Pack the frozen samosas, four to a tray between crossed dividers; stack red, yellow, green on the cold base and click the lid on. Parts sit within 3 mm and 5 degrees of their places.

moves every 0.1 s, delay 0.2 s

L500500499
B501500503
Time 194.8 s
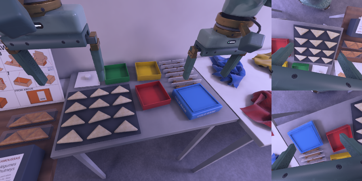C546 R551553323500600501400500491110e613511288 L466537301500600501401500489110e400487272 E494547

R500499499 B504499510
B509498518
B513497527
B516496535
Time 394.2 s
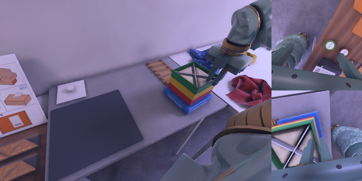C545 R572573340497600502551503414016e623541291 L390572195500600500435500576110e408538128 E460546

hold
R499490500
R496481503500500500534
R484484514500501500500
R470491525
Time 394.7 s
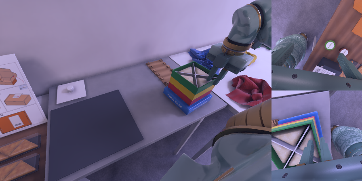C545 R572571340497600502551504414016e623540291 L390572195500600500435500576110e408538128 E460546

R461496532500501499500
R458499533500502499500
R455501531500502500500
R453501528500502500500
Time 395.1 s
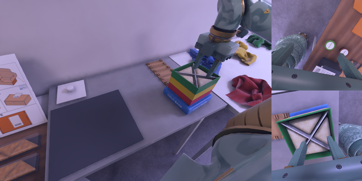C545 R561566350498600502550503413050e616535307 L390572194500600500435500576110e408538128 E460546

R451501522500502500500
R450503514501503500500
R458513497501503500500
R469523480500503500500
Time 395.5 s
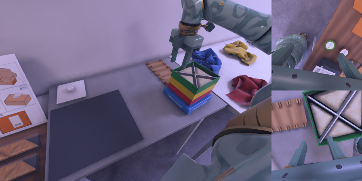C545 R540566362499600501547501412050e601531325 L390572194500600500435500576110e408538128 E460546

R483528469
R492528465500502501500
R498522471
R500515480499501501500
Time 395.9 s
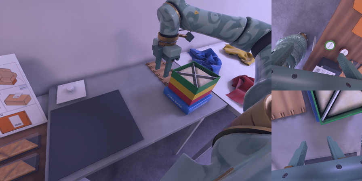C545 R526575356500600501544501410050e594532331 L390572194500600500435500576110e408538128 E460546

R500507490
R500502496
hold
hold
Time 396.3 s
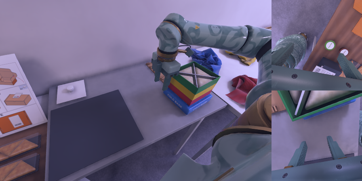C545 R525582347499600501542501409050e596533330 L390572195500600500435500576110e408538128 E460546

hold
B504497507
B511491519
B517487529
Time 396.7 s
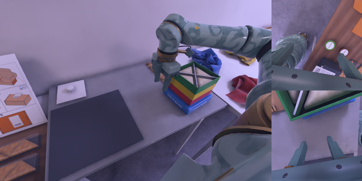C545 R525582347499600500542501409050e596533329 L390572195500600500435500576110e408538128 E460546

R500501502 B520485534
B519485533
B515489526
B508494514
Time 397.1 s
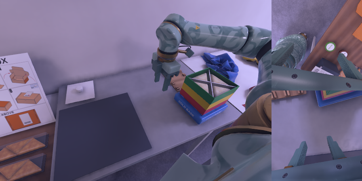C545 R525582347499600500542501409050e598533327 L390572194500600500435500576110e407538128 E460546

hold
hold
hold
hold
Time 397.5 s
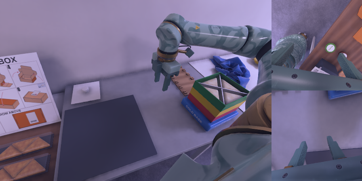C545 R525582347499600500542501409050e596533330 L390572195500600500435500576110e408538128 E460546

R489501501500501500500
R475502503
R460505506500502500500
R449507507500503500500
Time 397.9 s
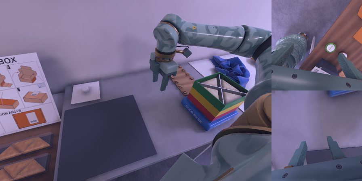C545 R522582347499600500541501409050e594533331 L390572195500600500435500576110e408538128 E460546

R443507507500504500500
R441506508500504500500
R441507508501504501500
R440507508501504501500
